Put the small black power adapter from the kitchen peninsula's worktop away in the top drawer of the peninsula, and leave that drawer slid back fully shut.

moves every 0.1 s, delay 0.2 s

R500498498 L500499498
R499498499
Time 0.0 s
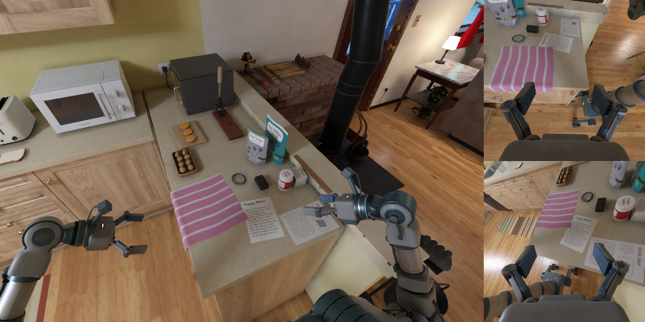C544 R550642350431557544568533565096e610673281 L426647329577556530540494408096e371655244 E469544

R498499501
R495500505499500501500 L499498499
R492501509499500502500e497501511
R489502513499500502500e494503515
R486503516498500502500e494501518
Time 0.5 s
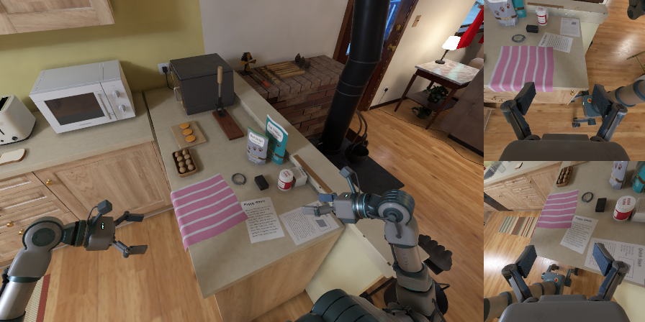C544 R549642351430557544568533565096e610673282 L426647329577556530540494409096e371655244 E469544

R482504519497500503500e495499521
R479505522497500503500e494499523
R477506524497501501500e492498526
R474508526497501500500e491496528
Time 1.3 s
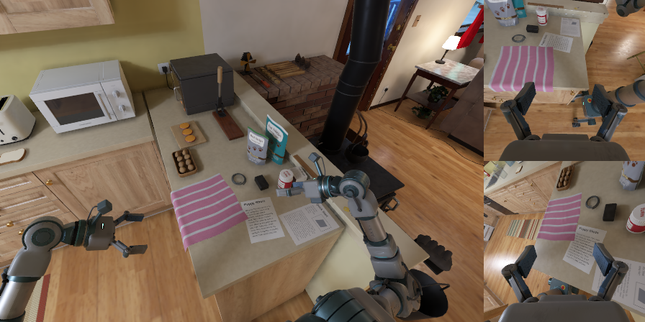C544 R532649371428558538567543561096e604671301 L426647329577556530540494409096e371655244 E469544

R475518527498504494500e491486527
R478521526499505493500e492486525
R483521525501505491500e493485522
R488522525502505490500e494483521
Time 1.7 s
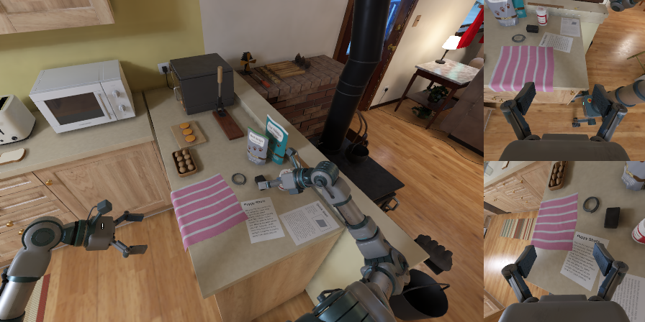C544 R519657384434564538572541556096e600666313 L426647329577556530540494409096e371655244 E469544

R494522524502505490500e496482518
R499522523503506490500e497483515 L500499498
R504520522504506490500e497484513
R508518521504506490500e498485511
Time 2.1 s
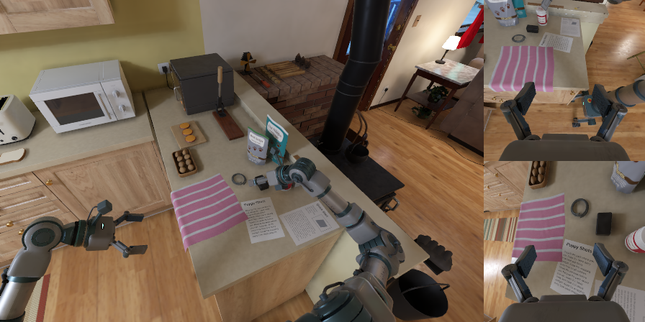C544 R514668396447573543581529551096e598659322 L426647329577556530540494409096e371655243 E469544

R512516519504505491500e498486510
R514514517504505492500e500487507
R514512514504505492500e500489506
R513509511503504493500e499491505
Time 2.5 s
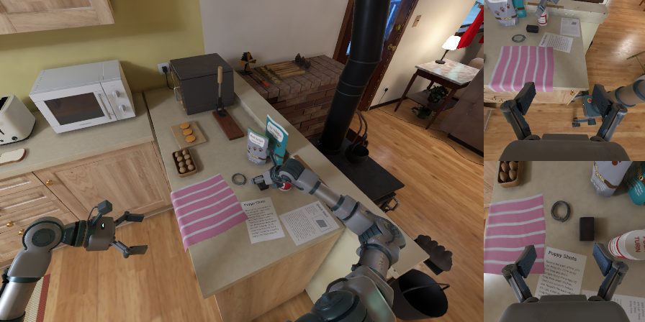C544 R517677406462577551588514545096e598651327 L427647329577556530540494409096e371655243 E469544

R512506509503503495500e499494504
R510503507502502496500e499496503
R507502504501501497500e498497503
R503499501501501499500e498501501
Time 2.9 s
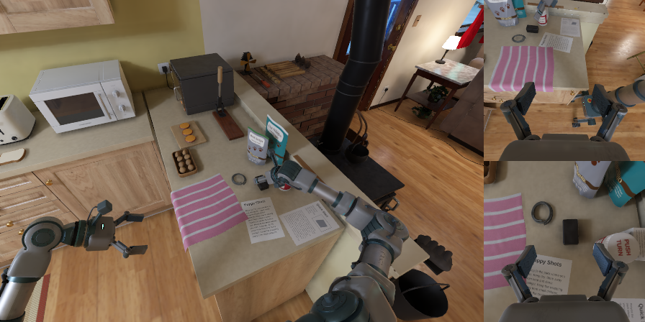C544 R523682412473578557592503540096e598646329 L427647329577556530540494408096e371655243 E469544

Re498502501
hold
R500498498
hold
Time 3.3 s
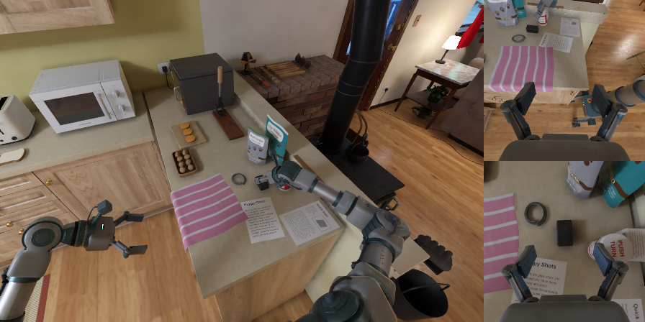C544 R525683414476578558592500538096e598645329 L426647329577556530540494408096e371655243 E469544

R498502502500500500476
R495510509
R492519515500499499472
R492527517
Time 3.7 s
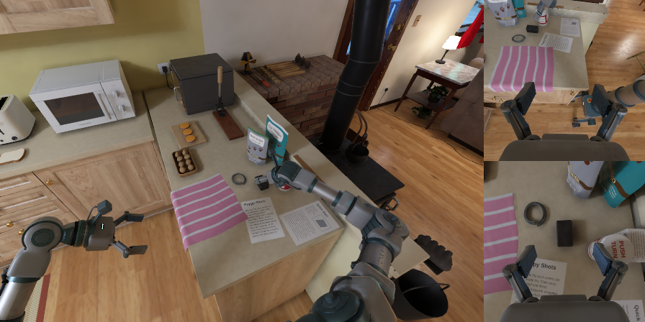C544 R524685415475578558592500538092e598646330 L426647329577556530540494408096e371655243 E469544

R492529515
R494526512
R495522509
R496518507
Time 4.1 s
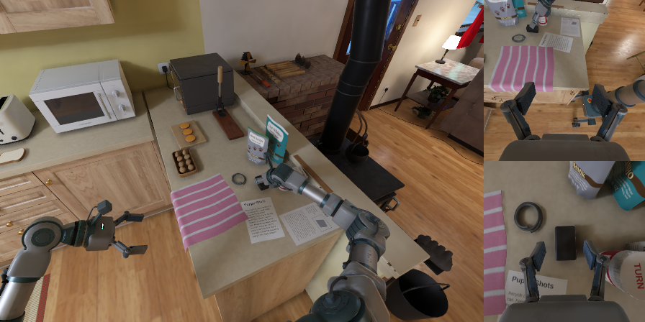C544 R521697422476578557592500539068e590653332 L427647329577556530540494409096e371655243 E469544

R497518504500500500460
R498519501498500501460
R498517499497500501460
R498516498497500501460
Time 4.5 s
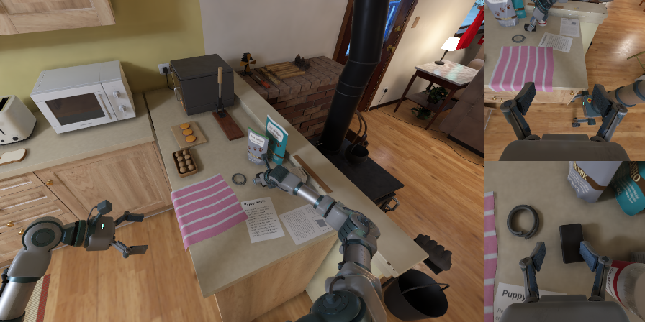C544 R520700428477576560592497539064e586657335 L427647330577556530540494408096e372655245 E469544

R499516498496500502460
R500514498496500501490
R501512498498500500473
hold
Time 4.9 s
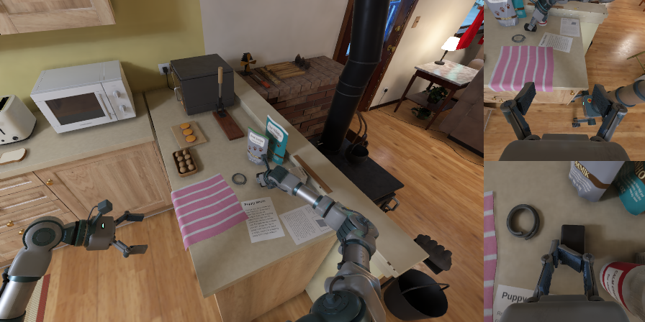C544 R519701428475577559592499539018e585658335 L427647330577556530540494408096e372655245 E469544

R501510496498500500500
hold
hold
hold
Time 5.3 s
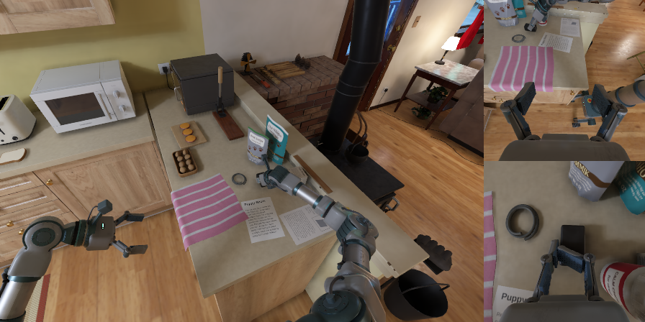C544 R519702428475577559592500539019e585658335 L427647330577556530540494408096e372655244 E469544

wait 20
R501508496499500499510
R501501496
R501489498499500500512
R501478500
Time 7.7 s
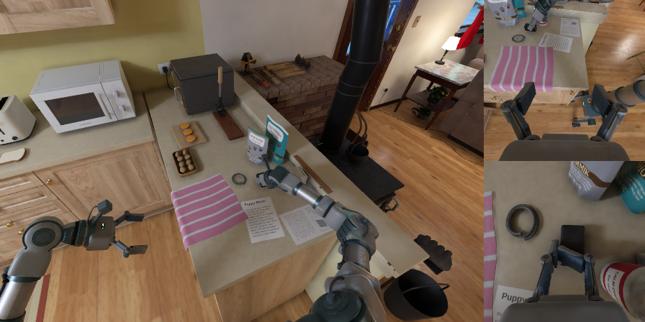C544 R519702427475577559592500539026e585658335 L427647329577556530540494408096e372655244 E469544

R502474501500501500510
R503474503501503500500
R504476505500503500507
R505480506500503500500
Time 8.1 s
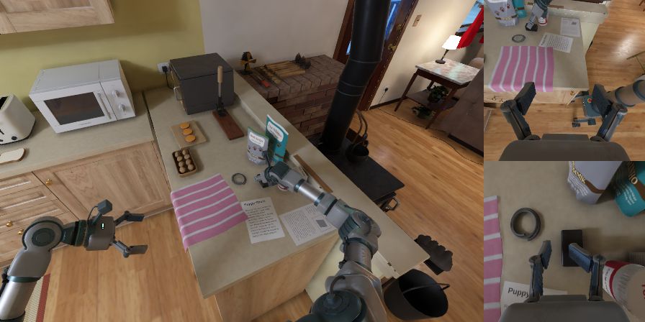C544 R520696427476578558592500538055e586655334 L427647329577556530540494408096e371655243 E469544

R504486504500503500500
R502492501
R500496499
hold
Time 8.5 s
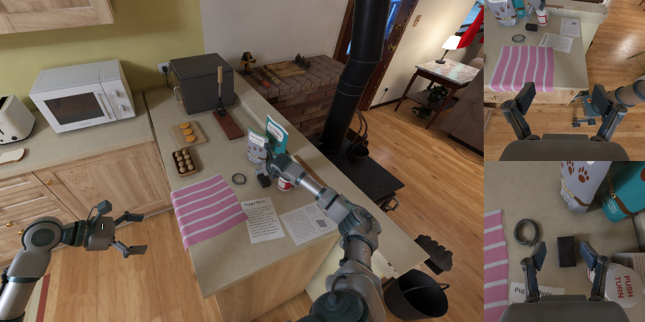C544 R522688429478578559594500534066e585653336 L427647329577556530540494408096e371655243 E469544

hold
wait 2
R500498498
R500497497
hold
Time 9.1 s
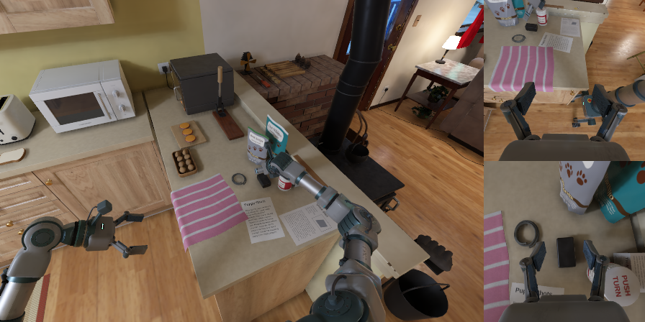C544 R522687430479578559594500534067e585653336 L427647329577556530540494408096e371655243 E469544

R499497498
hold
hold
R501510500501497500500
R501521501502495500500
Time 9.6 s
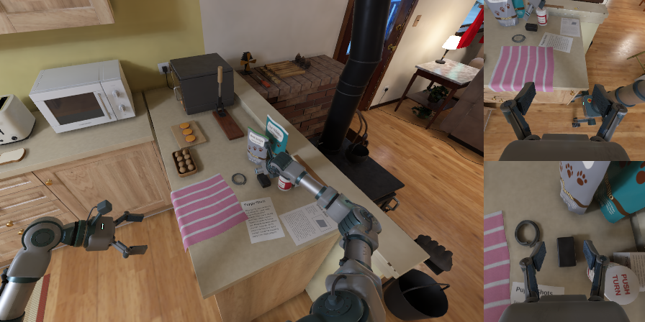C544 R522687429479578559594500534067e585653336 L427647329577556530540494408096e371655243 E469544

R500526502
R499525502501499500500
R499522501
R499517500501500500460
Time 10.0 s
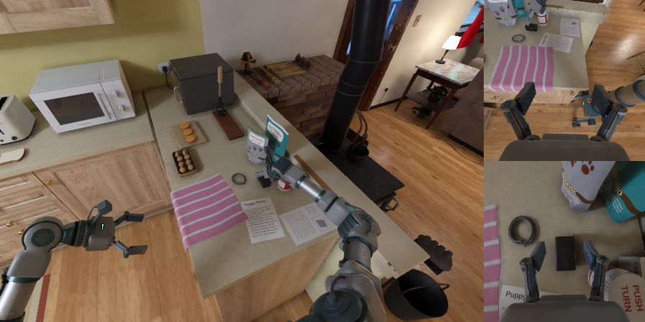C544 R522695431476577559593500538067e585655335 L427647329577556530540494408096e371655243 E469544

R499509499501500500460
R500502499500500500460
R500498499500500500460
R499498498500500500460
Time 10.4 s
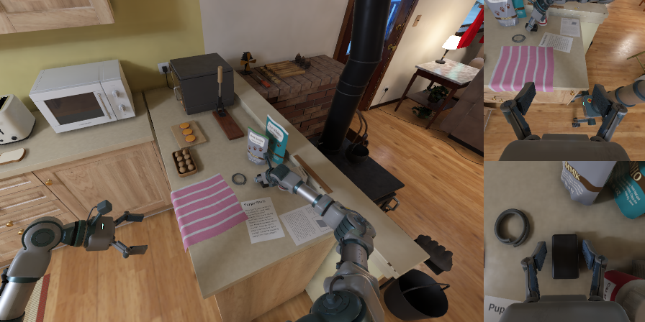C544 R522704431476576560592500538058e583658334 L427647329577556530540494408096e371655243 E469544

R499498498500500500490
R500498498500500500490
R500498499500500500490
hold
hold
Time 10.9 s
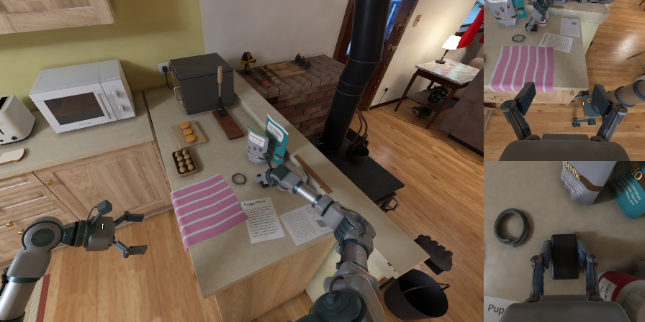C544 R522704432476576560592500538044e583658334 L427647329577556530540494408096e371655243 E469544

hold
R496488496
R492477493
R488465490
R483460486
R475460481500499500500
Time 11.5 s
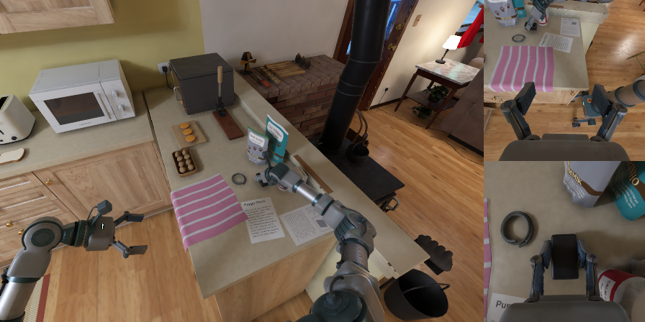C544 R520700430476576560592500538044e583657334 L427647329577556530540494409096e371655243 E469544

R468467475500497500500
R462477471500496500500
R458486469500496500500
R457490468500496500500
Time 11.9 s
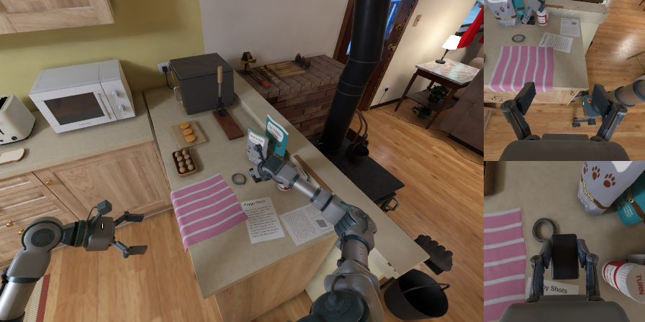C544 R510684423475576559592499540044e583654337 L426647329577556530540494408096e371655243 E469544

R456492467499495500500
R456492468499495501500
R457491468500496501500
R458491467500496500500
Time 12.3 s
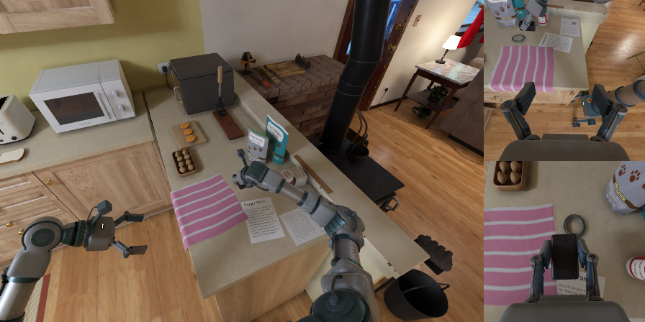C544 R492680409471577557589499546044e575657339 L427647329577556530540494408096e371655243 E469544

R458491468500495500500
R457492468500495500500
R458491468500496500500
R460492469500496500500
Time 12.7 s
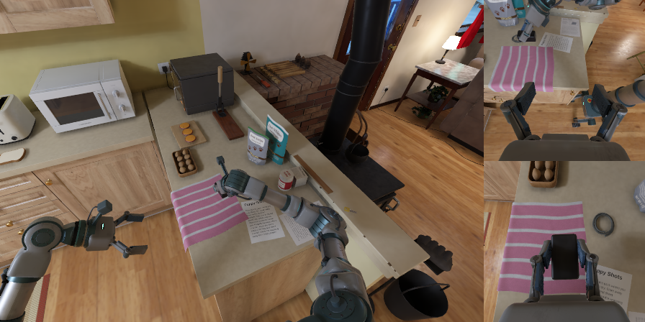C544 R473678395467577555586500552044e563661342 L427647329577556530540494408096e372655243 E469544

R463492471500496500500
R470493476500496500500
R479495482
R490497491499499501500
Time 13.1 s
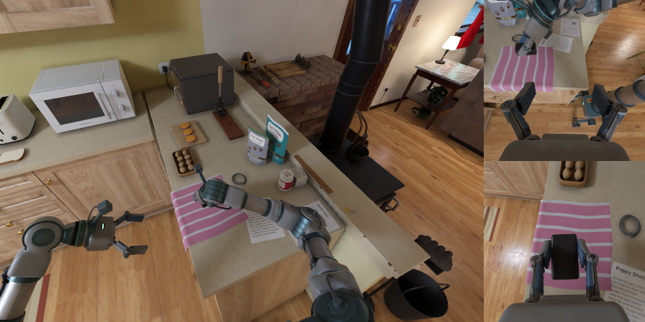C544 R456675383464577553582499557044e549663343 L427647329577556530540494408096e372655243 E469544

hold
R501497499
hold
hold
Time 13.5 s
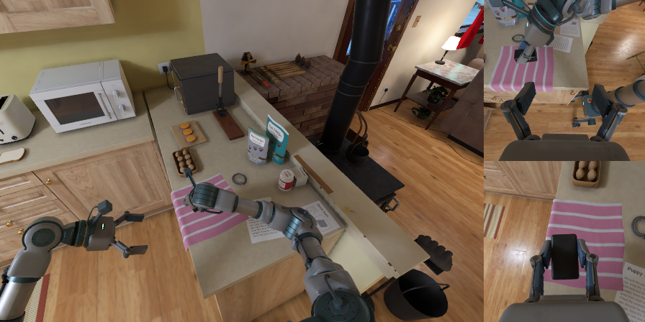C544 R450674378462577551581500558044e544663343 L427647329577556530540494408096e372655243 E469544

hold
R502498499
hold
hold
hold
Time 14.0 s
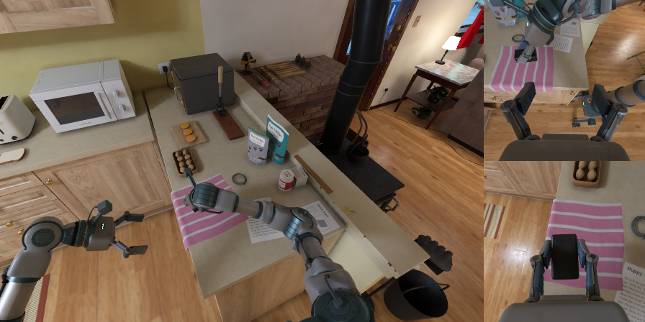C544 R450674378462577551581501558044e544663343 L427647329577556530540494408096e372655243 E469544

E500507
E500523
R501498499 E500539
E500541
hold
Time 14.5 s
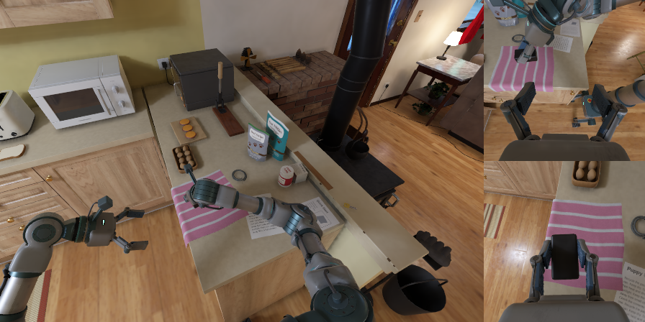C546 R450673379462577551581501558044e544663344 L427647329577556530540494408096e372654244 E469546

hold
R501498499
hold
hold
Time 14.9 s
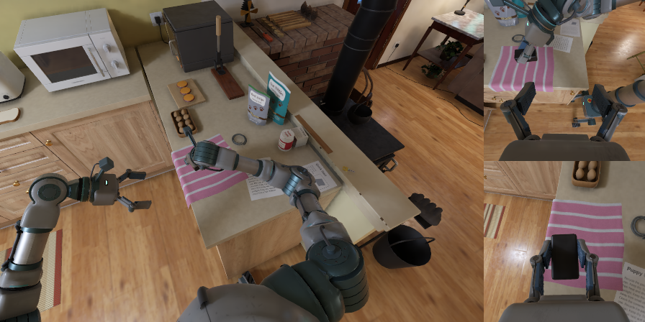C554 R450671380462577551581501559044e544661345 L427644331577556530540494409096e372652245 E469554

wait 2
B500501499
B502506493
B504514483
B507522472
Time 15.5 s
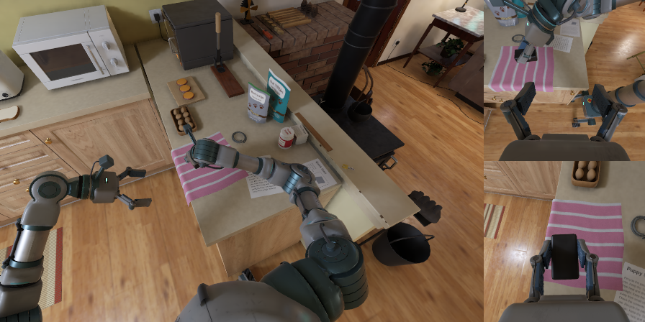C554 R450671380462577551581501559044e544661345 L427644331577556530540494409096e372652245 E469554

R495498497501500499500 B509530463
B512538454
B514544446
B517549439
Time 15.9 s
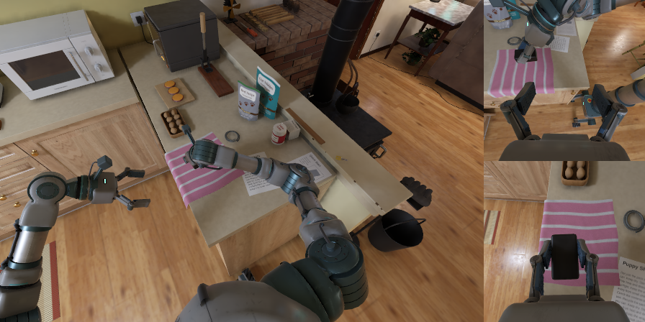C554 R448671379462577552581500559044e540660345 L425644330577556530540494409096e371652242 E469554

B518552434
B520556428
B521559425
B523561422
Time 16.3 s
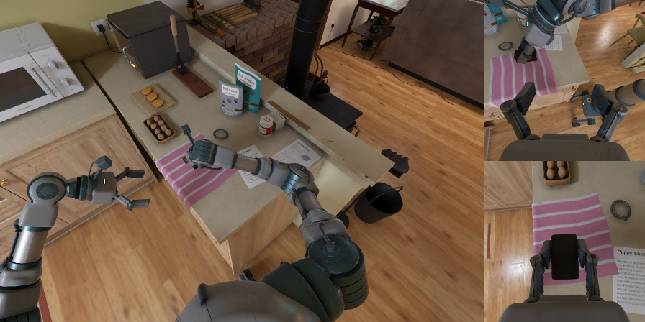C554 R449671380463577552581500559044e542661348 L426644330577556530540494409096e374652242 E469554

B523561422
B522561422
B521561424
B521558427
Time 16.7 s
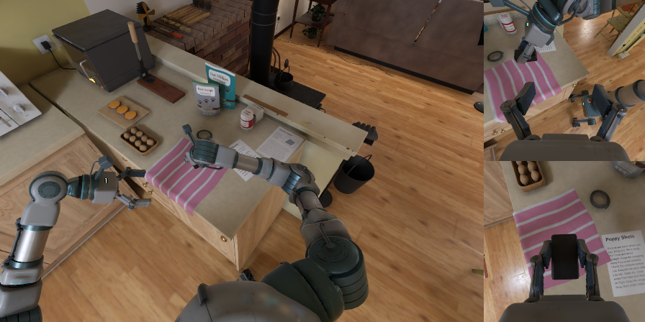C554 R450671381463577552581500559044e544661348 L427644331577556530540494408096e375652243 E469554

B519554432
B517550437
B515545444
B513538451
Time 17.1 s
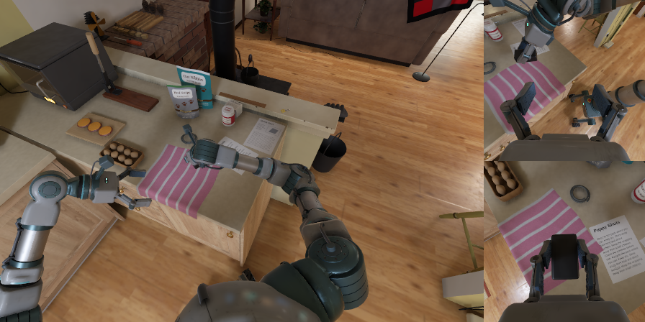C554 R451671381463577552581500559044e545661348 L427644331578556530540494408096e376652244 E469554

B511532460
B508525469
B505517479
B502508489
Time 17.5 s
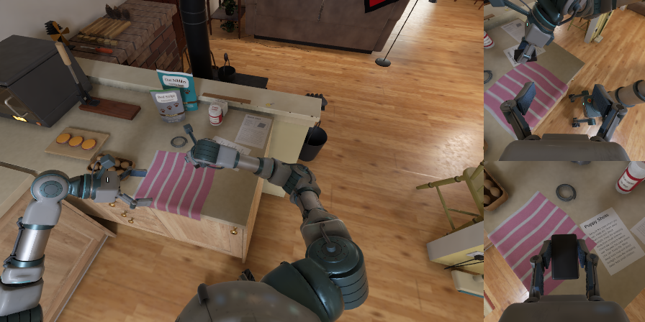C554 R452671381463577552581500559044e547661347 L428644332578556530540494408096e376652246 E469554

B502504497
B504509500
B508520500
B513531500
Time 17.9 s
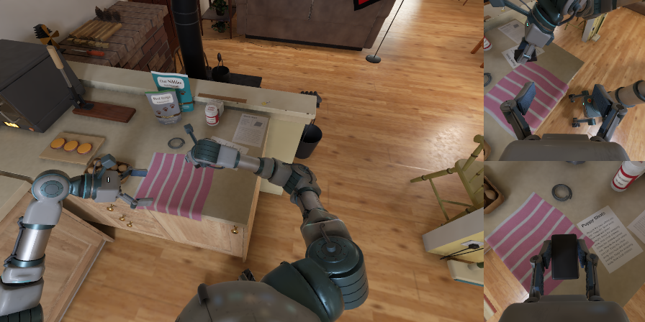C554 R451671381463577552581500558044e546661346 L428644332577556530540494408096e374652247 E469554

R491497495 B518540500
B521548500
B523553499
B525556499
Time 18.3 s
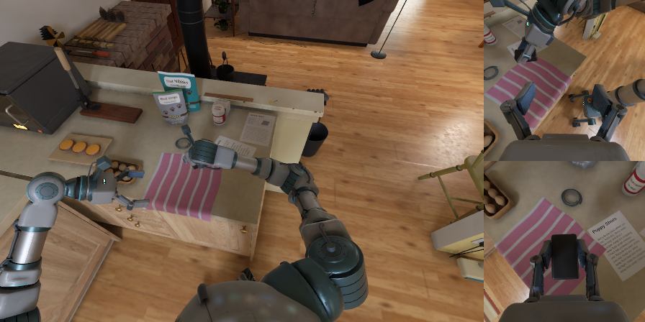C555 R447671379462577552581501559044e541660344 L424644329577556530540494409096e370652242 E469554

B526557499
B527557500
B526556500
B524554499
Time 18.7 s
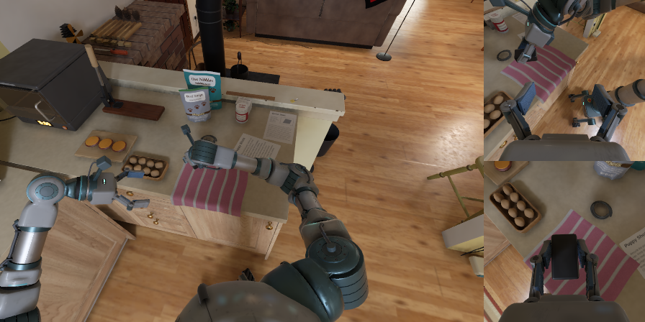C554 R449671380463577552581500558044e546661346 L426644331578556530540494409096e375652245 E469554

B522549499
B520543500
B516535500
B511526500
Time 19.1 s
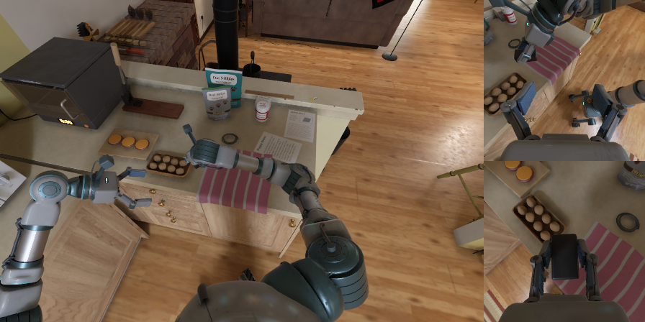C554 R451671381463577552581500558044e548661346 L428644331578555530540494408096e376652246 E469554

B506515500
B503505500
hold
hold
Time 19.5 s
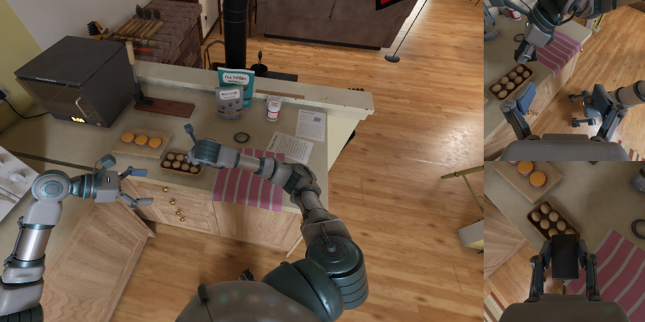C554 R453671382463577552581499558044e549661347 L430645332578555530540494408096e377652248 E469554

hold
hold
hold
hold
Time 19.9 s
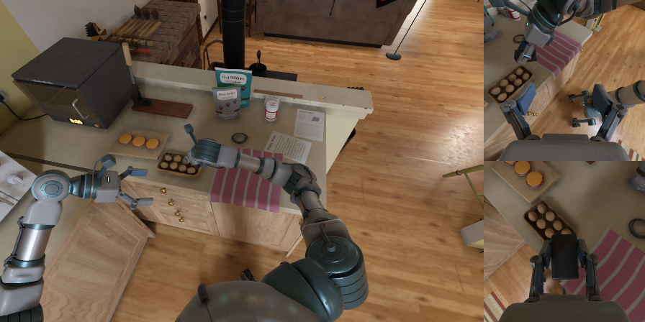C554 R451671381462577552581500559044e544661345 L427644331577556530540494409096e372652246 E469554

hold
hold
hold
L498508501501496500497
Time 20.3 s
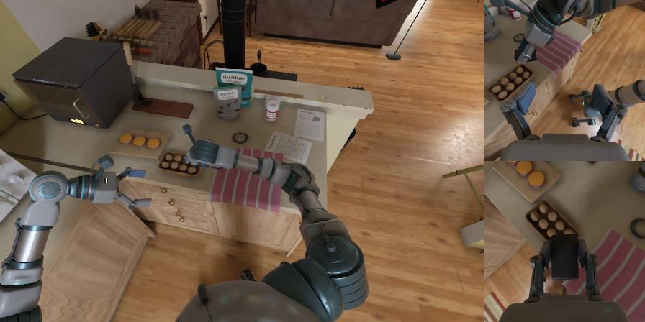C554 R450671380463577552581500558044e544661346 L427644331577556530540494409096e372652245 E469554

L492518502501492500491
L487529503501488500500
L483536505502485500494
L480541506503483499500
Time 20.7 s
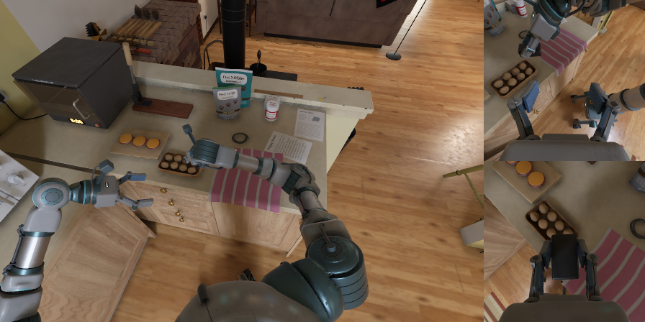C554 R450671380463577552581500559044e544661345 L424650332575555537547494412087e372654242 E469554

L478544506503482500494
L479545508503482500500
L481546511503483500495
L482547513502483500500
